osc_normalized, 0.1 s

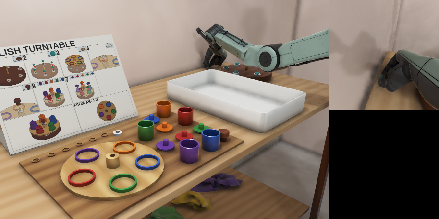R 903 -262 820, 51 -1 -86, -6 -100 -3, 4, tips 19 39 148, 21 73 150, 8 52 82, -13 50 73. Base. Camera -123 1044 1245, 67 -64 -38, -69 -72 -1

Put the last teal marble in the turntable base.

[-0.030, -0.005, 0.002, -0.004, 0.031, 0.001, 0.99, 0.000, 0.000, 0.000, 0.000, 0.000, 0.000, 0.000, 0.000, 0.000, 0.000, 0.000, 0.000, 0.000, 0.000, 0.000]
